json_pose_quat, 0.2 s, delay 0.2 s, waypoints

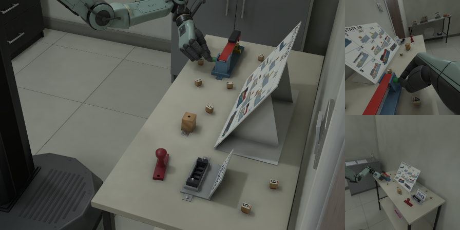R 652 303 58, 75 -12 -65, -16 -99 0, 0, tips 14 54 146, 23 61 150, 8 53 79, -13 51 70. Base. Camera 902 -1190 911, -20 78 -60, 96 26 2
{"arm": {"position": [0.652, 0.303, 0.058], "rotation": [0.031, 0.905, -0.072, 0.418], "gripper": 0.000, "thumb": [0.014, 0.054, 0.146], "index": [0.023, 0.061, 0.150], "middle": [0.008, 0.053, 0.079], "ring": [-0.013, 0.051, 0.070]}, "base": [0.000, 0.000, 0.000]}

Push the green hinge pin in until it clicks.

{"arm": {"position": [0.642, 0.304, 0.060], "rotation": [0.029, 0.906, -0.072, 0.416], "thumb": [0.019, 0.037, 0.147], "index": [0.022, 0.074, 0.149], "middle": [0.008, 0.053, 0.086], "ring": [-0.013, 0.049, 0.076]}}
